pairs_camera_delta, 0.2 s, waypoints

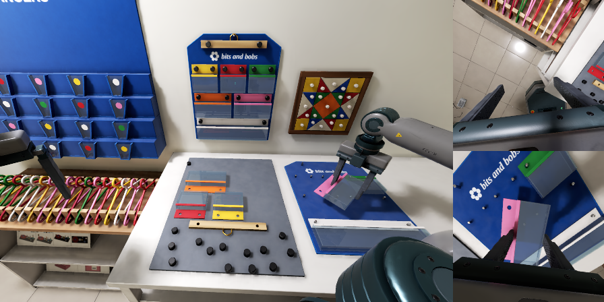R 428 134 651, -1 84 55, 63 43 -65, 72. L -447 124 408, 0 84 54, 82 -31 48, 128. Base. Head -35 33. Camera 1346, 0 -84 -55

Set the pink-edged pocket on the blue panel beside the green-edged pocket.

R: position x=+58 y=+12 z=-16 rotation rx=-0.1 ry=+21.9 rz=+13.7 grip=-3 | L: position x=+0 y=+0 z=+0 rotation rx=+0.1 ry=+0.0 rz=+0.0 | base forward=+0 left=+0 turn_left=+0.0 | head pan=+0.1 tilt=+0.1
